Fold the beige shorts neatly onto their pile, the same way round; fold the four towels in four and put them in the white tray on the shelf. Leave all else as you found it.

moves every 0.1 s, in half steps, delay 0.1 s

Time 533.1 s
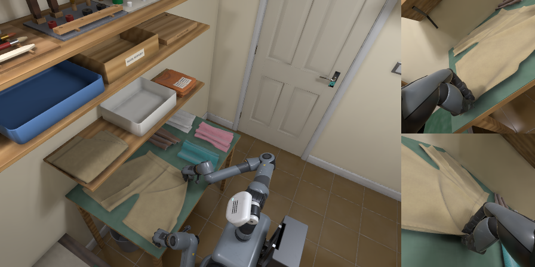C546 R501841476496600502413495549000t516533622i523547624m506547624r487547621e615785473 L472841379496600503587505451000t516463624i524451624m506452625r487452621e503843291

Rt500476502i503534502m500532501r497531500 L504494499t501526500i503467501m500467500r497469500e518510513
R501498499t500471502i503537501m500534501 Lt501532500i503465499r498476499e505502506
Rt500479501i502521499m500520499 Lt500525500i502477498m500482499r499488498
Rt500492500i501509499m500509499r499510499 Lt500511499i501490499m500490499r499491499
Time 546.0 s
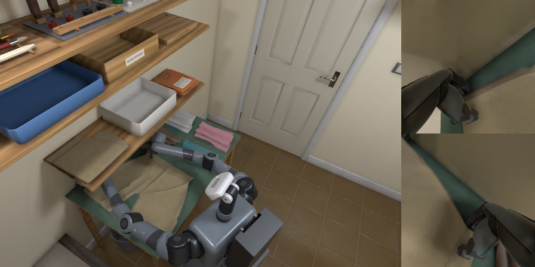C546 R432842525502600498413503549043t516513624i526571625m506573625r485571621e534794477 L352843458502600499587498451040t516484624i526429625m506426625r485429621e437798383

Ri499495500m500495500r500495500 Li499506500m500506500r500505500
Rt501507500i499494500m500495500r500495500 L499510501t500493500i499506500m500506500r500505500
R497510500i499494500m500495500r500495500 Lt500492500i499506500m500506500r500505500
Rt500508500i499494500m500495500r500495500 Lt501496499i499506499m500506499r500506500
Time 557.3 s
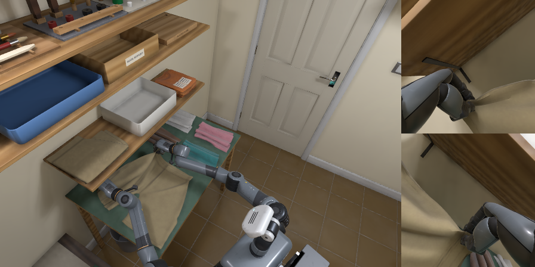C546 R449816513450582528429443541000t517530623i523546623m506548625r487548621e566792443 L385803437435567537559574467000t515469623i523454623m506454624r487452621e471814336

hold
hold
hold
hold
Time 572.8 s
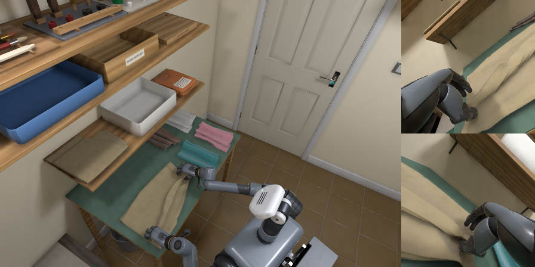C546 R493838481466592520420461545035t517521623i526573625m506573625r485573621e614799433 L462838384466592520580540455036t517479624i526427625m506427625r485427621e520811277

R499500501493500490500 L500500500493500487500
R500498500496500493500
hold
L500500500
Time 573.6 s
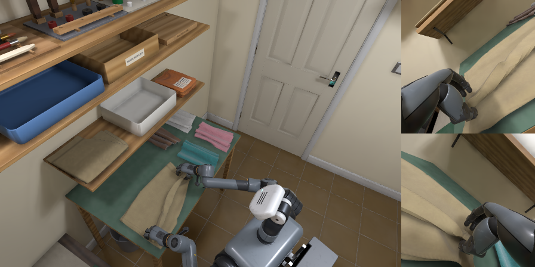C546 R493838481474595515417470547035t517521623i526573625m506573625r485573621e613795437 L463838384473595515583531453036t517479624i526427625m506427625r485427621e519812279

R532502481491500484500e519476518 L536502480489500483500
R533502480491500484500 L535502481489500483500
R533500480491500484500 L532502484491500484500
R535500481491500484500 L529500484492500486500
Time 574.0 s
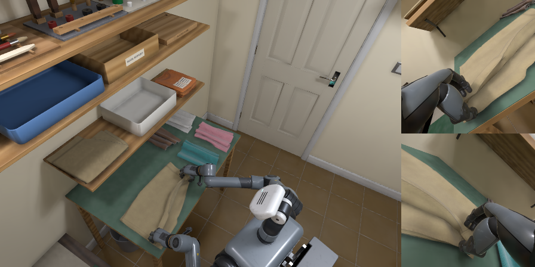C546 R501839476485598509414483549035t517521623i526573625m506573625r485573621e616791440 L471839380486599508586516451036t517479624i526427625m506427625r485427621e520811278

R535496481492500486500 L526496484492500486500e500500497
R533494480492500488500 L525494485492502488500
R527492483493500490500 L516490491493500490500
R519488485495500491500 L507486496495500491500
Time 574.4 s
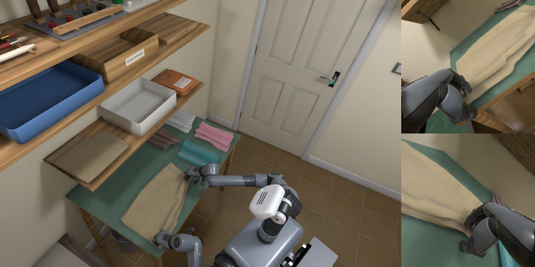C546 R508838472494600503413494549035t517521623i526573625m506573625r485573621e621788442 L477838376495600502586506450036t517479624i526427625m506427625r485427621e521811277

R509478486497500494500 L500476500
R503466486499500496500 L497468500497500497500
R499456484499500496500 L499458499497500497500
R495454483497500497500 L500454500499500496500
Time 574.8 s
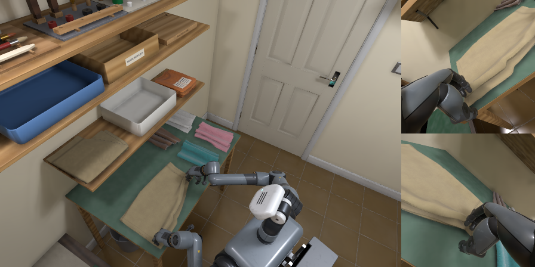C546 R511833469499600501413498549035t517521623i526573625m506573625r485573621e622786443 L477833376499600500587501450036t517479624i526427625m506427625r485427621e520812280

R495470489 L500470500
L500490500
hold
hold
B504500500
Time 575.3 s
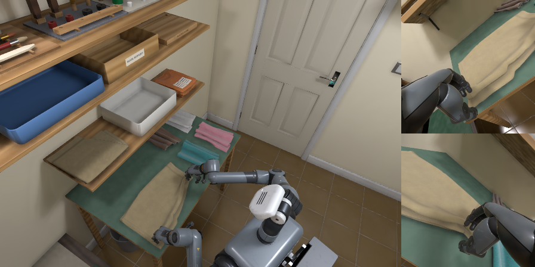C546 R510828467500600500413500549035t517521623i526573625m506573625r485573621e622784445 L477827376500600500587500450036t517479624i526427625m506427625r485427621e519813283

B517500500
B532500500
B544500500
B548500500
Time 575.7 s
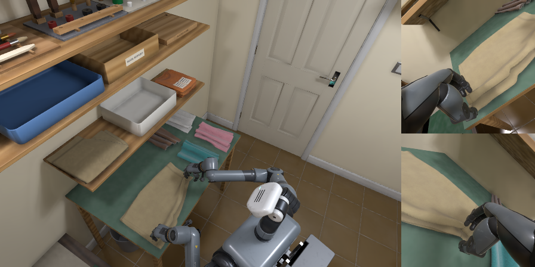C546 R506827471499600501413499549035t517521623i526573625m506573625r485573621e617784450 L473827380500600500587500450036t517479624i526427625m506427625r485427621e514813288

B543500500
B530500500
L506496495 B514500500
hold
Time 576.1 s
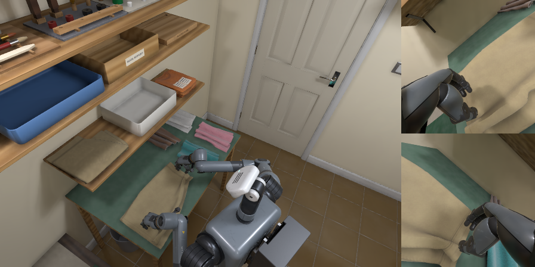C546 R493829486500600500413500549035t517521623i526573625m506573625r485573621e605784463 L460828395501600499587499450036t517479624i526427625m506427625r485427621e502813301

hold
hold
hold
hold
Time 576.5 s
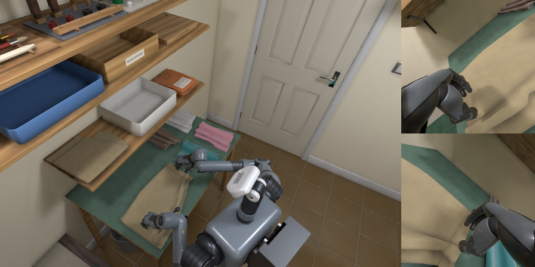C546 R493828485499600500413499549035t517521623i526573625m506573625r485573621e604784463 L460827394500600500587500450036t517479624i526427625m506427625r485427621e502813302

hold
hold
R501496477500502500500t500494500i501506500m500506500r499506500 L487498518500514500500t500506500i500495500m500494500r499494500
R501496458500504500500t500488500i501511500m500511500r499511500 L469496537500526500500t500511500i501489500m500489500r499489500
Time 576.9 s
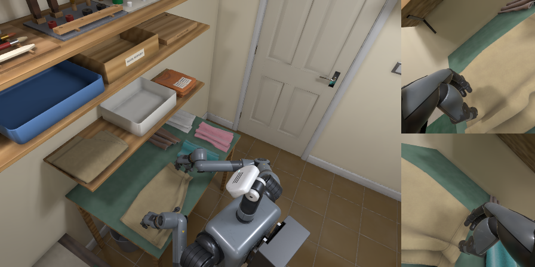C546 R493828485499600500413500549035t517521623i526573625m506573625r485573621e604784463 L460828395500600500587500450036t517479624i526427625m506427625r485427621e502813302

R500498448500506500500t500484500i501515500m500515500r499514500 L463496543500530500500t500512500i501489500m500489500r499488500
R500498448500506500500r499511500 L466496543500532500500t500508500
R500496448500506500500 L469496543501532501500m500497500
R502496449499506499500r500503500 L472496543501532501500
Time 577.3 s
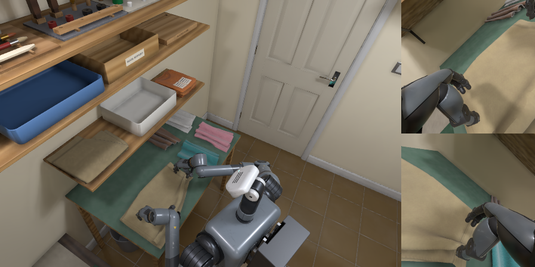C546 R493827475499600500415499552063t517507623i527587625m506587625r484586621e605787461 L453827403501600499574499433058t517490624i527416625m506416625r484416621e493813307

R499498449499506499500 L472498543500532500500
R497500450500506500500 L472498543500530500500
R497500450500506500500 L475498540503530500500
R497498450500504500500 L476498539503532500500
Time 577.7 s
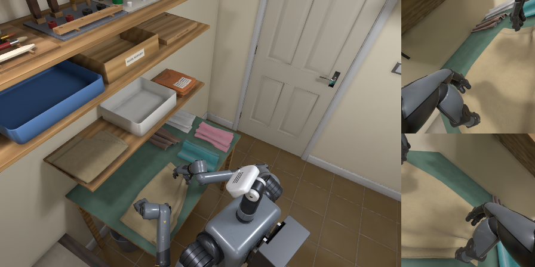C546 R493826465499600500417500556068t517504623i527588625m506589625r484589621e604791459 L447826412500600499557499418060t517492624i527416625m506415625r484415621e483811312

R497500450500504500500 L477498540501532501500
R496500452500506500500 L480498540500530500500
R494502453499506499500 L482500539500530500500
R494500453500504500500 L483500538501530501500
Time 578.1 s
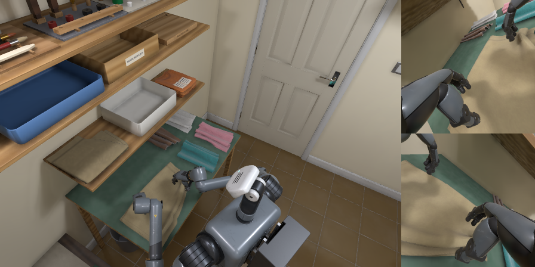C546 R492826454499600500420499560068t517504623i527588625m506589625r484589621e601794456 L442826421500600499536499407060t517492624i527416625m506415625r484415621e474807318

R493502452500504500500e478512491 L483500538501532501500
R494504453500506500500 L486502538501532499500
R493506454501506501500 L487506539501530499500
R493508454501504501500 L489508538500530500500
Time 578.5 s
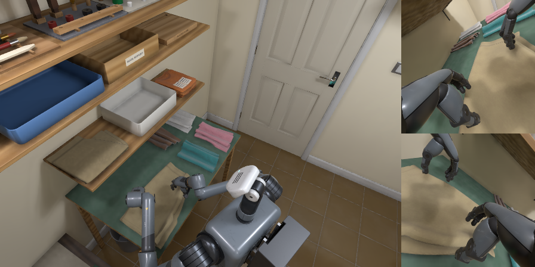C546 R491827444499600500422499563068t517504623i527588625m506589625r484589621e596798453 L438826429500600500512500401060t517492624i527416625m506415625r484415621e467803325

R493510454500504500500 L490508539500532500500
R490510454500506500500 L490508539500532500500
R489512456501506501500 L493510539501530501500
R490514454501504501500 L494512538501530501500
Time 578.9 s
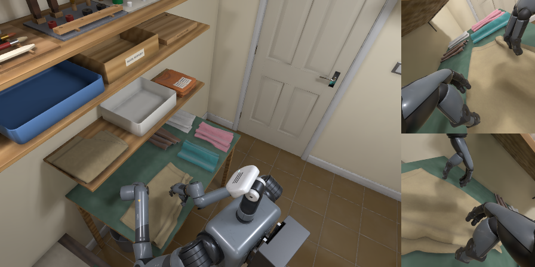C546 R489829434499600501425498566068t517504623i527588625m506589625r484589621e592802449 L436828438500600499489499401060t517492624i527416625m506415625r484415621e462798334

R490516454500504500500 L496514539500530500500
R490516457500506500500 L496514539500532500500
R489516459501504501500e475508482 L499516540501532499500
R490514460501504501500 L500516535501528499500
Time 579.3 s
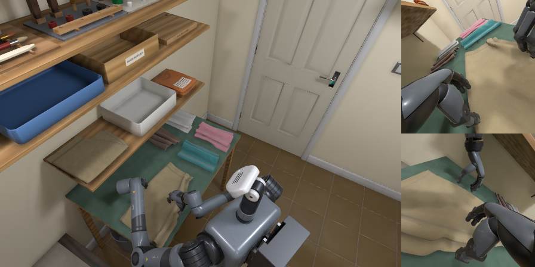C546 R487832424498600502427497569068t517504623i527588625m506589625r484589621e586805444 L435832447500600500466499406060t517492624i527416625m506415625r484415621e459793344

R492508474 L501508521500516500500
hold
R501500499 L500498500501500501500
hold
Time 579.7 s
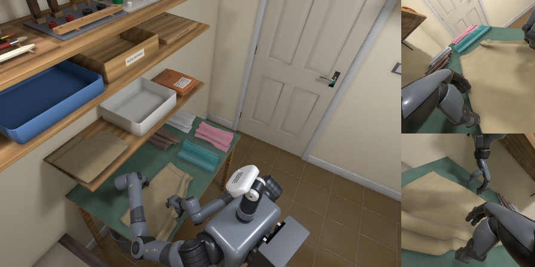C546 R485834419498600503429496570068t517504623i527588625m506589625r484589621e583806441 L435834452500600500454500411060t517492624i527416625m506415625r484415621e458789352

R500500500
hold
R499504501t500495500i500505500m500505500r500505500 L500504500t500503500i500497500m500497500r500497500
R499512501501498501500t500494500i501506500m500506500r499506500 L501512499
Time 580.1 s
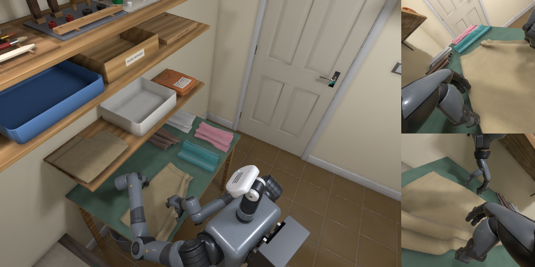C546 R486834419498600503429496570068t517504623i527588625m506589625r484589621e583806441 L435834452500600500454500411060t517492624i527415625m506415625r484415621e458789352

R497520503 L501518499m500497500
R497522503503498503500m500503500 L501518499
R497520503501496504500i500501500 L501518499i500499500
R497520503 L501518499
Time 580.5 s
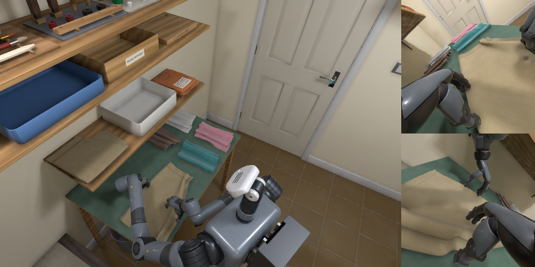C546 R485838419496600504428494569079t517499623i528594625m506595625r483595621e584806441 L435837451500600500454500411066t516494624i527413625m506412625r484412621e459790351

R497516503501498501500 L501514499500502500500
hold
hold
hold
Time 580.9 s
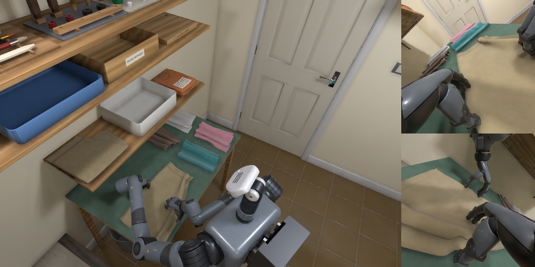C546 R484840420495600505427493568080t517498623i528595625m506595625r483595621e586806442 L435840451500600500453500412066t516495624i527412625m506412625r484412621e460791352

hold
R501502501 L500502500
R501504501 L500504500
R500506500 L500506500
R500506500 L500508500
R500506500 L500508500
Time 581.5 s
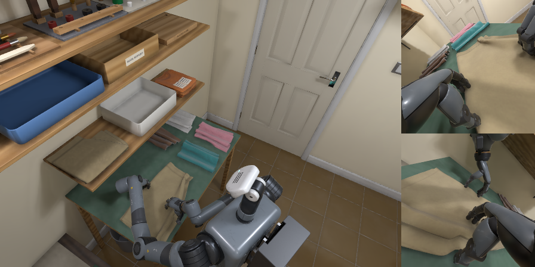C546 R484841420495600505427493568080t517498623i528595625m506595625r483595621e586806441 L435840451500600500453500412066t516495624i527412625m506412625r484412621e460791352

R500508500 L501506501
R500508500 L501506501
R500508500 L499506501
L499506501
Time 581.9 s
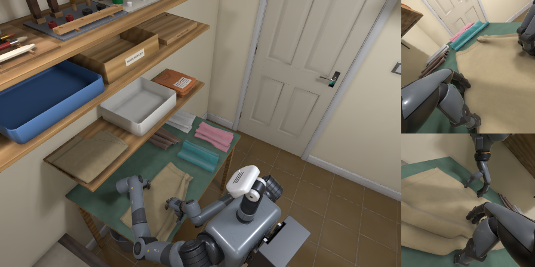C546 R484842420495600504427493568080t517498623i528595625m506595625r483595621e586806441 L435841451500600500453500412066t517495624i527412625m506412625r484412621e460791352

R500508500 Lt500499500
L500506500
hold
Rt501501501
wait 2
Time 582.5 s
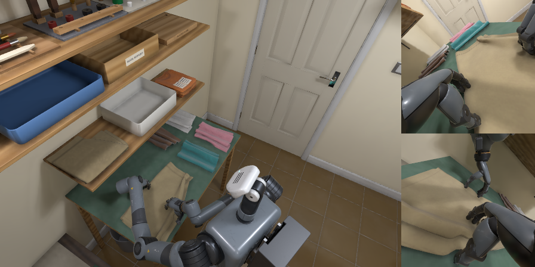C546 R484842420495600504427494568080t516498624i528595625m506595625r483595621e586806441 L435842451500600501453500412066t517495624i527413625m506412625r484412621e460791352

Rt500504500i500496500m500496500r500496500 Lt500495500i500504500m500504500r500504500
Rt500503500i500495500m500495500 Lm500505500r500505500
R500506500r500496500 L497506500t500495500i500505500m500505500
Rt500505500i500495500m500495500r500496500 L497508500t500495500i500505500m500505500r500505500
Ri500495500m500495500r500496500 Lt500495500m500505500r500505500
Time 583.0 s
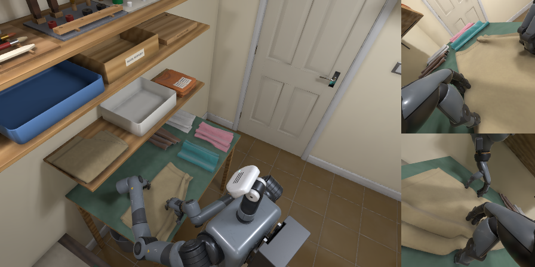C546 R484842420495600504427494568076t516499624i528591625m506591625r483591621e586806441 L435842451500600501453501412060t517492624i527414625m506415625r484416621e460791352

Ri500495500m500495500r500495500 Li500505500m500505500r500505500
Rt501506500i500495500m500495500r500495500 Lt500495500i500505500m500505500r500505500
Rt501507500i500495500m500495500r500495500 L497508497t500496500m500505500r500505500
Ri500495500m500495500r500495500 L497510497t500496500i500505500m500505500r500505500
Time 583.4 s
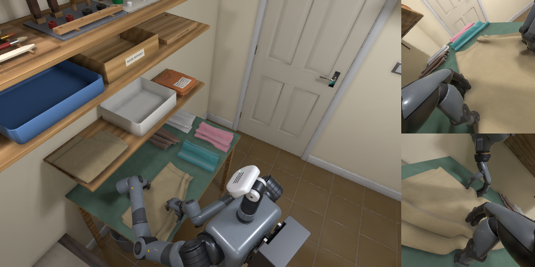C546 R485842420495600504427494568070t516499623i527585625m506586625r484586621e586806441 L436842452500600501453501412053t517488624i527417625m506419625r485422621e460791352

Rt500508501i500495500m500495500r500495500 Lt500496500m500505500r500505500
Rt500508501i500495500m500495500r500495500 Lt500496500i500505500m500506500r500505500
Ri500495500m500495500r500495500 Lt499496500r500505500
Rt500507500i500495500m500495500r500495500 Lt499496500i500505500m500506499r500505500
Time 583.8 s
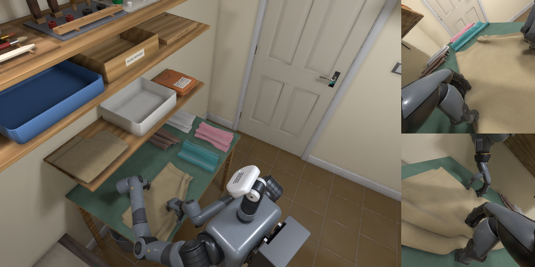C546 R485842420495600504427494568063t517502623i527580625m506582625r484580621e586806441 L436842452500600501453501412049t517485624i527419625m506421625r485428621e460791352

Ri500495500m500494500r500495500 Lt500495500m500501499r500505500
Ri500495500m500494500r500495500 Li500505500r500505500
Rt500507500i500495500m500494499r500495500 Lt500495500r500505500
Rt500508500i500495500m500494499r500495500 Lt500495500i500501500r500505500
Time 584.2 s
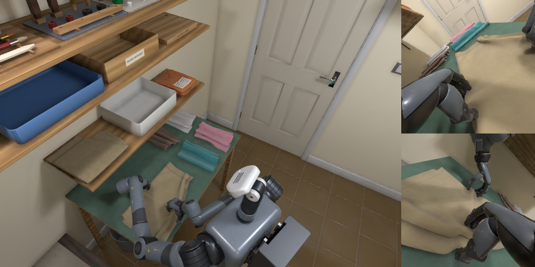C546 R484842420495600504427493568055t516504623i526575625m506577625r485574621e586806441 L436842452500600501453501412045t517482624i527419625m506422625r486434621e460791352

Ri499494500m500494500r500495500 Lt500495500r500506500
Rt501508501i499494500m500495500r500494500 Lt500494500i500501500m500501500r500506500
R499508501t501508501i499494500m500495500r501494500 Lt500494500i500500499m500501500r501506500
Rt501508500i499493499m500494499r501494500 Lt500494500r501506500
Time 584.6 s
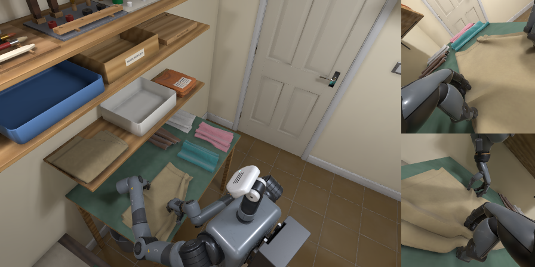C546 R484842420495600504427493568047t516508623i526570625m506571625r486568621e586806441 L436842451500600501453501412043t517479624i527418625m506421625r486441621e460791352

Ri499492499m500494500r501494500 Lt500493499m500501500r501506500
R500508503t501508500i499492499m500495500r501494500 Li500503501r499492501
Rt501509500m500495500r501494500 Lt501481495i499510500m500506499r498480500
Rt501508500i500498499m500494500r501494500 Lt502470490i499517499m500510498
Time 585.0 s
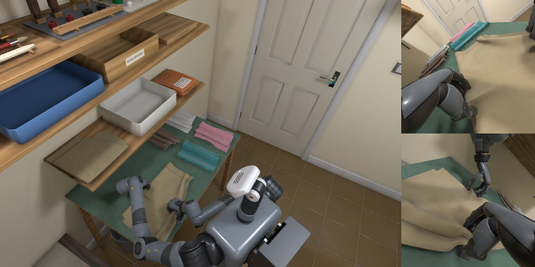C546 R484842420495600504427493568038t516511623i525566625m506566625r486560621e586806441 L436842451500600501453501412042t517477624i527417624m506420625r487446622e460791352

Rt500509500r501494499 Lt503468487i498520497m500511497
Rt500509500m500494500r501494499 Lt502476490i499518497m500510498r500498499
Rt500509500m500494500r501494500 Lt501485494i499514497m500508499r500503499
Rt500509500i500499500m500494500 Li499512497m500507499r500504500
